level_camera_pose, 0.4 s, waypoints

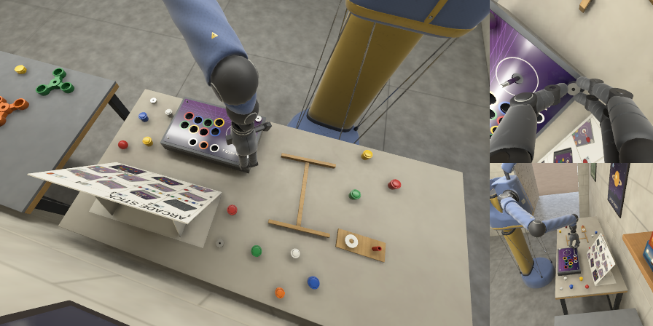R -12 683 320, -1 100 0, 33 0 -95, 12, tips 0 -18 177, 15 18 178, -15 16 178. Base. Camera 765, -1 92 40, 100 1 0
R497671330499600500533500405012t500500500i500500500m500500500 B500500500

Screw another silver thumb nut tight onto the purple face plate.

R498671330500600501457501410000t500509497i500495499m500492497
